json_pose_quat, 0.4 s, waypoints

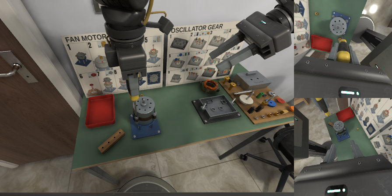R 425 -196 317, 0 71 -71, 100 -1 0, 46. L 359 36 279, 0 0 -100, -97 -26 0, 29. Base. Head 0 50. Camera 126 0 509, 64 0 -77, 0 -100 0
{"right": {"position": [0.425, -0.196, 0.317], "rotation": [0.270, -0.655, -0.651, -0.272], "gripper": 0.046}, "left": {"position": [0.359, 0.036, 0.279], "rotation": [0.001, 0.793, -0.609, -0.001], "gripper": 0.029}, "base": [0.000, 0.000, 0.000], "head": [-0.001, 0.873]}

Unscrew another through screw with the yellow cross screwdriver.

{"right": {"position": [0.425, -0.196, 0.316]}, "left": {"position": [0.360, 0.037, 0.275], "rotation": [0.000, 0.993, -0.121, 0.001], "gripper": 0.000}}
